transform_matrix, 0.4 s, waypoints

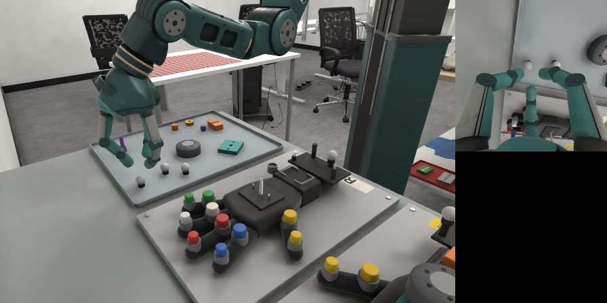R 431 384 68, -1 0 -100, -90 -45 1, 28, tips 0 -22 153, 20 11 152, -20 11 152. Base. Camera 211 845 332, 12 -88 -47, -99 -12 -3
matrix: 0.446 -0.895 -0.006 0.431 -0.895 -0.446 -0.003 0.384 0.000 0.007 -1.000 0.068; gripper: 0.028; thumb: 0.000 -0.022 0.153; index: 0.020 0.011 0.152; middle: -0.020 0.011 0.152
base: 0.000 0.000 0.000

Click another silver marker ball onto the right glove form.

matrix: 0.439 -0.899 -0.005 0.440 -0.899 -0.439 -0.005 0.385 0.002 0.006 -1.000 0.064; thumb: 0.000 -0.022 0.152; index: 0.020 0.012 0.152; middle: -0.019 0.011 0.152
